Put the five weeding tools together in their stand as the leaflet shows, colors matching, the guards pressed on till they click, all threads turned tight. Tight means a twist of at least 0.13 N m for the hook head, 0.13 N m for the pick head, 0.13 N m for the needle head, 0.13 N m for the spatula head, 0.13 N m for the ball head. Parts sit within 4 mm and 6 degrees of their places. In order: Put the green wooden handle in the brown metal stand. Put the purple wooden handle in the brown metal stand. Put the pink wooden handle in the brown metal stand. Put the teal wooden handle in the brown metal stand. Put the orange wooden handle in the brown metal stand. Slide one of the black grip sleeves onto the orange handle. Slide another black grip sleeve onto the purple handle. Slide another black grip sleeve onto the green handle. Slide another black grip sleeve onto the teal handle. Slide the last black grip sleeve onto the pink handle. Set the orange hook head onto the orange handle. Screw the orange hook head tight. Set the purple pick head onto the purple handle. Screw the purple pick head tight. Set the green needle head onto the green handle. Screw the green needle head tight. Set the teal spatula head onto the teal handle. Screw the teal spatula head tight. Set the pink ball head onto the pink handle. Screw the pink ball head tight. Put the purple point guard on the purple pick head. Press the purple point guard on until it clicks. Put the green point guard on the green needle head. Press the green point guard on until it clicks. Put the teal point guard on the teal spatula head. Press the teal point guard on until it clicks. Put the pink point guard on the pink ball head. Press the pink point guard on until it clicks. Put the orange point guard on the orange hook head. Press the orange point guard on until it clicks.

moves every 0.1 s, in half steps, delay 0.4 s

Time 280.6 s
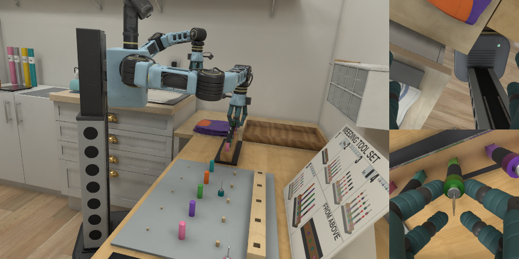C517 R550579544500600500559500581014t518485630i519515631m481512629r481488629e512530478 L503541628500600500520500402112t519566631i519434631m481434631r481566631e444500675

R474498501500654500500
R476498505500654500500
R477498511500654500500
R479500515500654500500
R484500518500654500500e503508512
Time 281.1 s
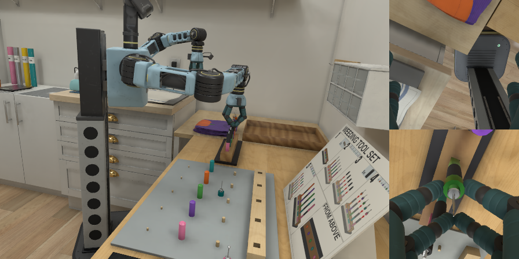C517 R547579543500600500600500502014t518485630i519515630m481507627r481493627e511531475 L503541628500600500520500402112t519566631i519434631m481434631r481566631e444500675

R489500519500648500500e506502516
R492500514500610500500
Rt500506498i500491496r500502499
R496498502500530500500t500502500i500497499m500499500r500501500
R497498500500508500500t500499500i500501500m500501500r500499500
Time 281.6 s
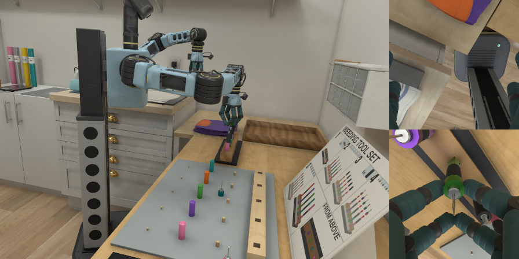C517 R543579545500600500553500415014t518485630i519515630m481507627r481493627e511532476 L503541628500600500520500402112t519566631i519434631m481434631r481566631e444500675

R500498493500462500500t500497500i500503500m500503500r500497500
R502500487500412500500t500496500i500504500m500504500r500496500
R505500479500370500500
R509500477502350501500t500499500m500506501r500494501
R514498481502344501500t500499500m500507502r500492502e497494490
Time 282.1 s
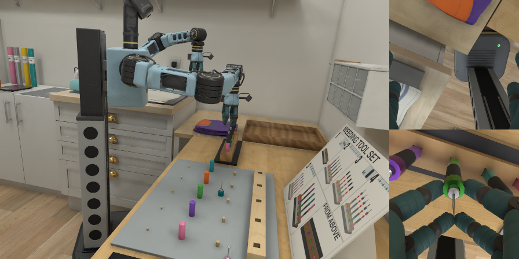C517 R542579547500600500506500400016t518484631i519516631m481507628r481493628e512532477 L503541628500600500520500402112t519566631i519434631m481434631r481566631e444500675

R519498484500342500500i500501500m500507502r500492502e499488494
R521498491500342500500t501499500m500506502r500494502
R522498494500342500500m500504502
R523498499500342500500r500498501
R522498504500342500500
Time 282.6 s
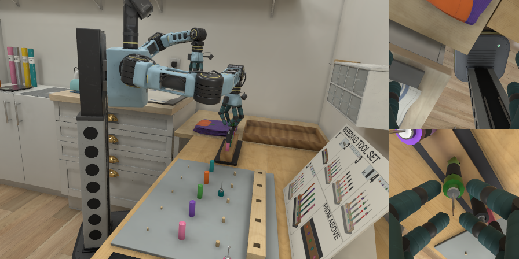C517 R544580544500600500574500432023t518480631i519520631m481514628r481486628e511532475 L503541628500600500520500402112t519566631i519434631m481434631r481566631e444500675

R520500510501340498500e508494520
R518500513500350500500t500504500i500496500m500495500r500504500e506494519
R510500510500392500500e506494516
R504500505500442500500t500504500i500496500m500495500e503498510
Ri500499500m500499500r500501500
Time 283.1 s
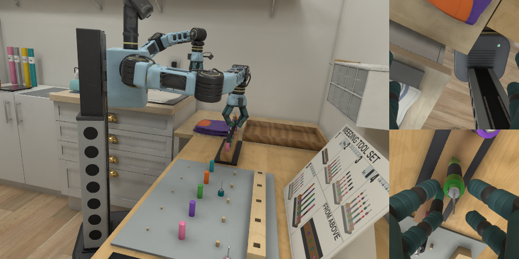C517 R548579543500600500595501532025t519479631i519520631m481520631r481480631e512531476 L503541628500600500520500402112t519566631i519434631m481434631r481566631e444500675

R497498498501504498500t500503499i500495499m500495498r500504499
R493498493500546500500t500506498i500490497m500490496r500509497
R488498489500592500500t500508497i500487495m500488495r500512496
R482498487500628500500i500489496
R478498489500646500500t500508497i500488495m500494498r500506498e494500484
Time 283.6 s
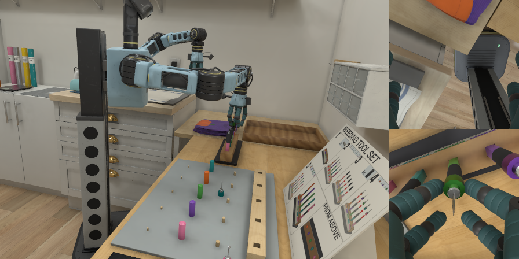C517 R551580545500600500554500584017t519484631i519517631m481515631r481484630e512530479 L503541628500600500520500402112t519566631i519434631m481434631r481566631e444500675

R476498492500652500500m500496499
R474498496500654500500
R474498501500654500500
R475500507500654500500
R477498511500654500500e500504503
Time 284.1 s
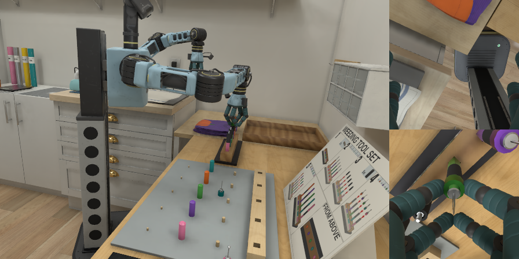C517 R549580543500600500591500542014t519485630i519515630m481506627r481493628e512531476 L503541628500600500520500402112t519566631i519434631m481434631r481566631e444500675

R479498515500654500500e503500507
R484498518500654500500
R489500519500648500500
R492498514500610500500
Rt500506498i500491497m500497499r500503499
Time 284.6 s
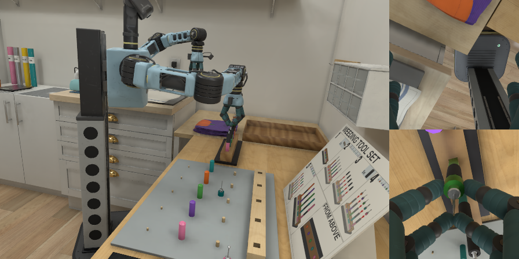C517 R544580544500600500582500443014t519485630i519515630m481506628r481493628e511532475 L503541628500600500520500402112t519566631i519434631m481434631r481566631e444500675

R496498502500530500500t500502499i500497499m500499499r500501499
R497500500500514500500t500499500i500501500m500501500r500499500
R497500500501510498500t500497500i500503500m500503500r500497500
Rt500496500i500504500m500504500r500496500
hold
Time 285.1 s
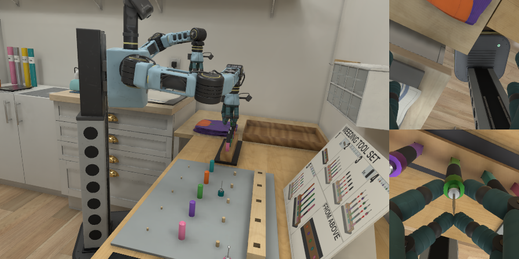C517 R542579547500600500510500401014t519485630i519515630m481506628r481493628e512532477 L503541628500600500520500402112t519566631i519434631m481434631r481566631e444500675

R498498499500500500500t500499500m500508501r500494501
Rt500499500m500509502r500493502
Rm500508502r500493502
R498498499500492500500t500499501i500501500m500506502r500495502
R499500492500452500500
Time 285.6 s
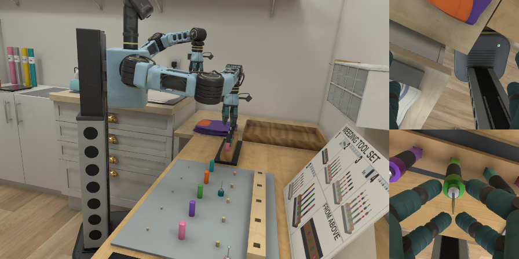C517 R542580547500600500503500400022t519481630i519519631m481509628r481489628e512533477 L503541628500600500520500402112t519566631i519434631m481434631r481566631e444500675

R502500484500406500500r500498501
R505500479500368500500e497494490
R511498478500350500500e497490490
R516498482500344500500r500499500e497490490
R519498484500342500500e500492497
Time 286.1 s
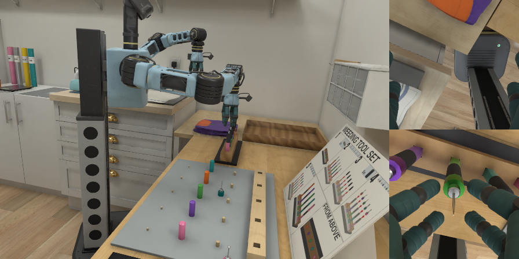C517 R542579547500600500509500400025t519479631i519520631m481519630r481481631e512533477 L503541628500600500520500402112t519566631i519434631m481434631r481566631e444500675

R521500488500342500500e500496500
R522498494500342500500e503496507
R523500499500342500500e503498510
R521500505500342500500e507492517
R520498510500342500500
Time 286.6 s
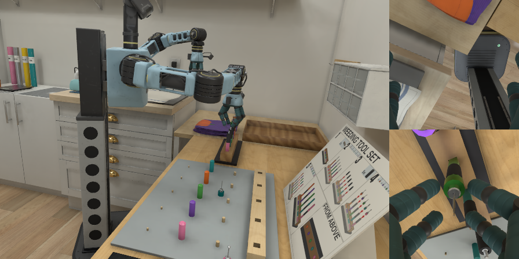C517 R544580543500600500586500450025t519479631i519521631m481520631r481480631e511531475 L503541628500600500520500402112t519566631i519434631m481434631r481566631e444500675

R518498513500350500500t500506500i500496500m500496500r500505500
R510498510500392500500
R504498505501442498500t500505500i500496501r500505500
Ri500496501m500497501r500503500
R497498498501504498500t500504499i500496499m500496499r500504499
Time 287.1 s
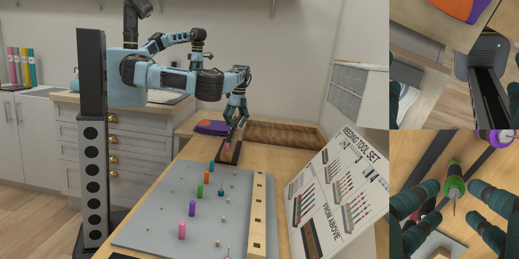C517 R549580543500600500586501551025t519479631i519521631m481520631r481479631e512530477 L503541628500600500520500402112t519566631i519434631m481434631r481566631e444500675

R493500493500546500500t500507497i500491496m500492497r500508497
R488500489500592500500i500490495m500492496r500509496
R482500487500628500500t500505498i500492497m500496498r500505498e495504486
R479500488500646500500i500493498r500501500e494500484
R476498492500652500500i500493497
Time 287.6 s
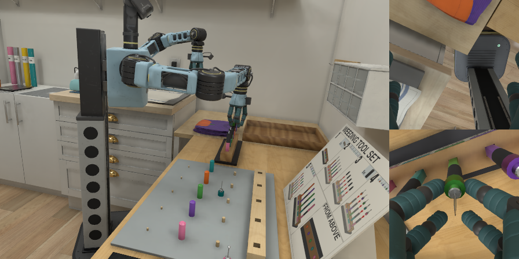C517 R551579545500600500555500584016t519485632i519517632m481515631r481486631e512530478 L503541628500600500520500402112t519566631i519434631m481434631r481566631e444500675

R476498495500654500500i500492497r500500499
R474498501500654500500t500505498r500501499
R476500505500654500500
R477500511500654500500t500506498i500491497m500499500e500502503
R479498515500654500500m500498500r500501500
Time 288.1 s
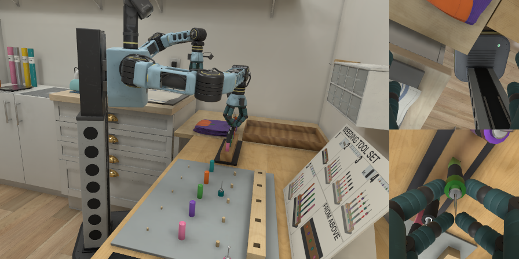C517 R548580543500600500597500522014t519486631i519516631m481509628r481492628e511530476 L503541628500600500520500402112t519566631i519434631m481434631r481566631e444500675

R484498518500654500500t500508497i500489496m500497499r500503499
R489500519500648500500
R492500514501610498500t500507498r500502500
Rt500505499i500492498m500499500r500501500
R496498502501530498500t500502499i500497499m500499500r500501500
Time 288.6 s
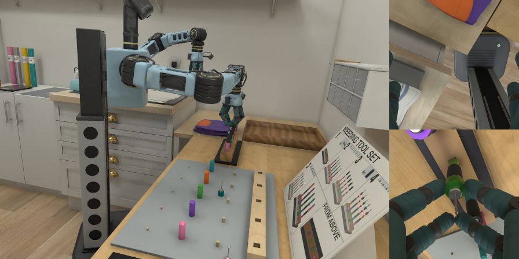C517 R544580544500600500569500428014t519486631i519516631m481508628r481493628e511532475 L503541628500600500520500402112t519566631i519434631m481434631r481566631e444500675

R497498500500508500500t500499500i500501500m500501500r500499500
R500498493500462500500t500497500i500503500m500503500r500497500
R503500485500412500500t500496500i500505500m500505500r500495500
R505500479500370500500e497492488
R509500477500350500500t500497500i500501500m500506501r500494501e497490488
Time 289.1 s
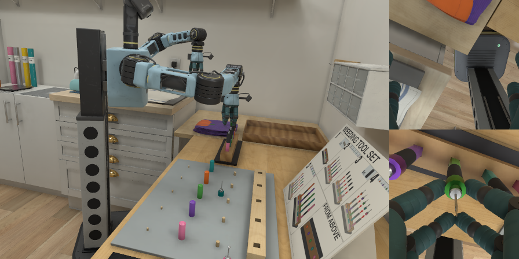C517 R542580547500600500508500400014t518486631i519517631m481508628r481493628e512533477 L503541628500600500520500402112t519566631i519434631m481434631r481566631e444500675

R514498481500344500500m500506502r500493502e499488494
R518498486500342500500m500506502r500493502e500492497
R521498491500342500500t500499500m500505502r500494502e502494504
R522500494500342500500e503498507
R523498499500342500500e505498514
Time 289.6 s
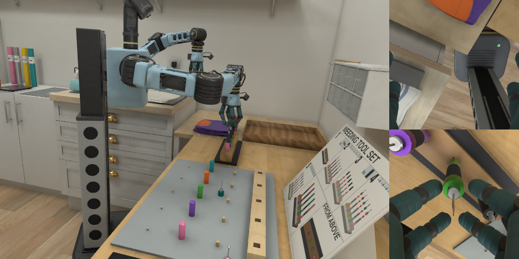C517 R543580545500600500558500418024t518481631i519521631m481513628r481488628e511532475 L503541628500600500520500402112t519566631i519434631m481434631r481566631e444500675

R522498504500342500500e507492517
R520498510500342500500m500501500
R516500512500350500500t500505500i500495500m500496500r500504500
R510500510500392500500
R504500505500442500500t500505500i500495500m500496500r500504500
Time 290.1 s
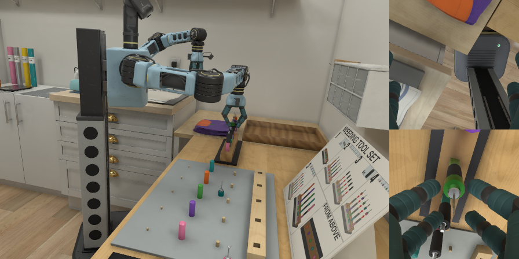C517 R547580543500600500599500511025t518480631i519520631m481519631r481481631e511531475 L503541628500600500520500402112t519566631i519434631m481434631r481566631e444500675

Rt500502499i500497499m500497499
R497498498501504498500t500505498i500493497m500493498r500507498
R493498493501546498500t500507497i500488495m500489496r500511496
R488498489500592500500t500508497i500488495m500490496
R482498487500628500500t500508497i500488496m500493497r500507497e495504486
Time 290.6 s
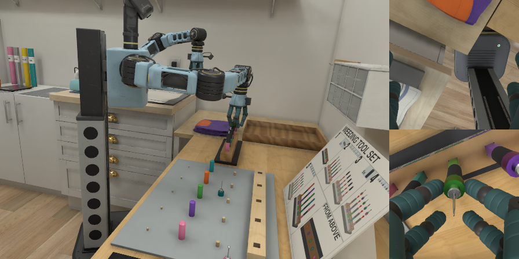C517 R551580545499600500556501583017t518484631i519517631m481516631r481484631e512530479 L503541628500600500520500402112t519566631i519434631m481434631r481566631e444500675

R478500489500646500500e495502486
R476498492500652500500e495502486
R474500496500654500500e495502486
R474500501500654500500
R476500505500654500500
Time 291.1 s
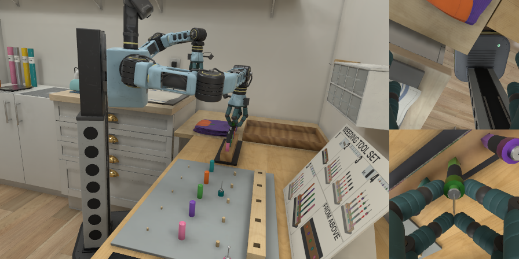C517 R549580544500600500581500559014t518485630i519515630m481507627r481493628e512531477 L503541628500600500520500402112t519566631i519434631m481434631r481566631e444500675

R477498511500654500500
R481498513500654500500
R484500518500654500500e503506512
R489500519500646500500e506502516
R492500514500608500500e505496514
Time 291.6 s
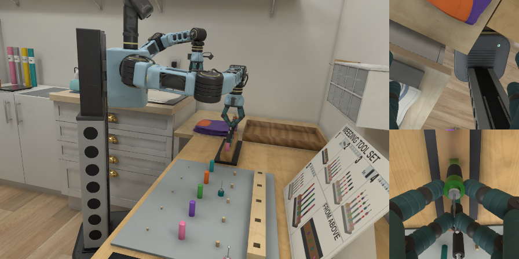C517 R545580543500600500592500461014t518485630i519515630m481507627r481493628e511531475 L503541628500600500520500402112t519566631i519434631m481434631r481566631e444500675

R494498508500564500500t500506498i500490497m500498499r500503499e503498507
R496498502500532500500t500502500i500497499m500499500r500501500
R497498500500516500500t500499500i500501500m500501500r500499500
Rt500497500i500503500m500503500r500497500
Rt500496500i500504500m500504500r500496500
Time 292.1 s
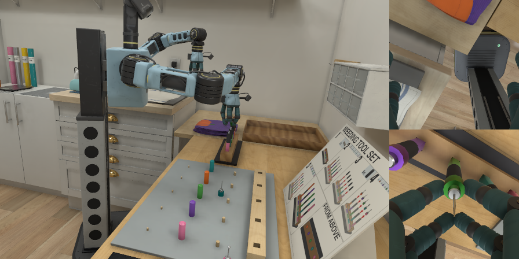C517 R542580546500600500519500402014t518485630i519515631m481507627r481493628e512532477 L503541628500600500520500402112t519566631i519434631m481434631r481566631e444500675

hold
Rt500499500m500506501r500494501
Rt500499500m500507502r500493502
Rm500508502r500493502
R498500499500492500500m500506502r500494502
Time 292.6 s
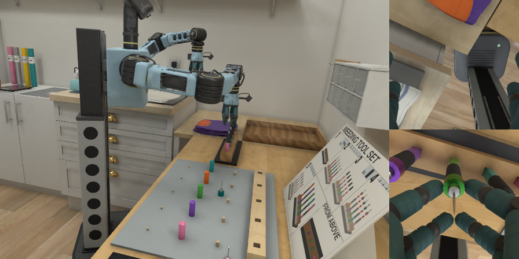C517 R542580547500600500504500400020t518482631i519518631m481509628r481491628e512532477 L503541628500600500520500402112t519566631i519434631m481434631r481566631e444500675

R500500493500454500500i500501500
R502500484500408500500m500502501r500497501
R505498479502370501500
R511498478502350501500
R514498481502344501500e497492490
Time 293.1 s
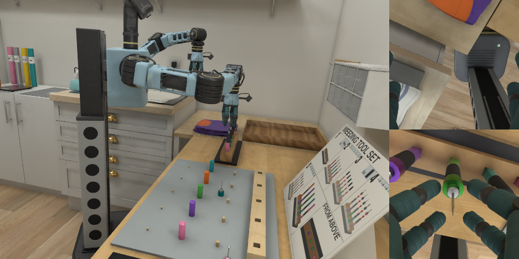C517 R542580547500600500504500400024t518480631i519520631m481518630r481482630e512532477 L503541628500600500520500402112t519566631i519434631m481434631r481566631e444500675

R519500484500342500500m500501500e500492497
R520500490501342498500e502490501
R522500494501342498500e504492508
R523498499501342498500
R522498504500340500500
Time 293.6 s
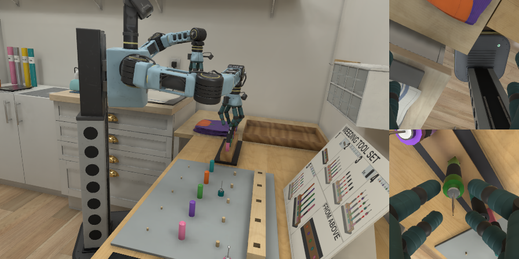C517 R544580544499600500573500432025t518480631i519521631m481520631r481480631e511532475 L503541628500600500520500402112t519566631i519434631m481434631r481566631e444500675

R520498510500340500500
R518498513500350500500t500504500i500495500m500496500r500505500
R510500510500392500500
R504500505500442500500t500504500m500496500r500505500
Rt500503500i500496500m500496500r500503500
